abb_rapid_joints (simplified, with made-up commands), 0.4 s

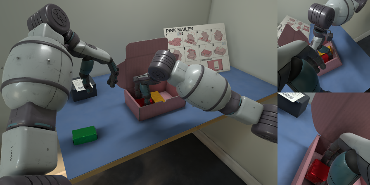R joints 83 13 -45 90 16 -94 49, 867 4 40, 0 0 -100, 99 -12 0, 52, tips 22 20 154, 30 92 155, 6 92 155. L joints 96 31 -33 77 86 -100 -51, 831 200 197, 1 0 -100, -6 100 0, 61, tips 21 -17 153, 30 -99 155, 6 -99 154. Torso joints 361. Base. Camera 252 357 541, 74 -40 -54, -47 -88 0
T_ROB_R: MoveAbsJ [83.4,13.3,-44.9,89.6,16.5,-93.6,48.6], v10, fine, tool0;
T_ROB_R: g_MoveTo 52.2;
T_ROB_R: Set_thumb [21.8,19.5,153.7];
T_ROB_R: Set_index [29.9,92.4,154.8];
T_ROB_R: Set_middle [5.7,91.8,155.1];
T_ROB_L: MoveAbsJ [96.2,31.3,-33.2,76.6,86.3,-100.3,-51.2], v10, fine, tool0;
T_ROB_L: g_MoveTo 61.3;
T_ROB_L: Set_thumb [21.3,-17.3,153.3];
T_ROB_L: Set_index [30.0,-99.1,154.5];
T_ROB_L: Set_middle [5.9,-98.8,154.3];
Set_torso [360.5];
Set_base [0.0,0.0,0.0];

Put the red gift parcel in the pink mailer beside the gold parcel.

T_ROB_R: MoveAbsJ [86.2,12.7,-43.2,90.7,17.8,-97.7,47.5], v150, fine, tool0;
T_ROB_R: g_MoveTo 49.3;
T_ROB_R: Set_thumb [21.8,23.5,153.7];
T_ROB_R: Set_index [29.8,92.9,154.7];
T_ROB_R: Set_middle [5.7,93.1,154.1];
T_ROB_L: g_MoveTo 61.5;
T_ROB_L: Set_thumb [21.3,-17.1,153.3];
T_ROB_L: Set_index [29.9,-99.1,154.6];
T_ROB_L: Set_middle [5.9,-99.5,154.4];
Set_base [0.1,0.0,0.0];
